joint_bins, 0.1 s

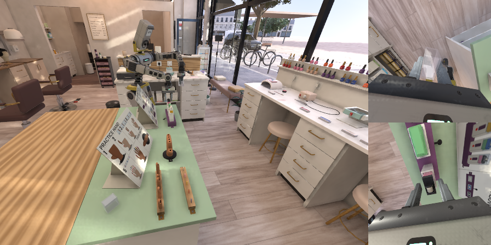R joints 96 46 -113 75 -81 73 -96, 526 -314 155, 0 0 -100, -84 -54 0, 42. L joints 95 37 -105 97 93 -78 52, 459 153 182, 0 0 -100, -13 -99 0, 33. Torso joints 457. Base. Camera 1138 -1505 696, -31 81 -51, 93 37 2

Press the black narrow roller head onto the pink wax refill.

133 130 129 131 129 133 131 97 128 128 128 128 128 128 128 0 128 128 128 128
